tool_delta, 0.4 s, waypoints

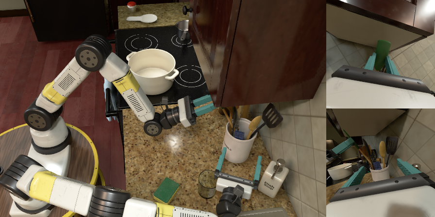R 274 875 612, 35 -8 93, 93 -7 -36, 110. L 193 763 780, 89 -46 4, 4 0 -100, 32. Camera 1091, 0 72 69, 100 0 0

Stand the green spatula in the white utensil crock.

R500500500500500500500 L443505495502497502497
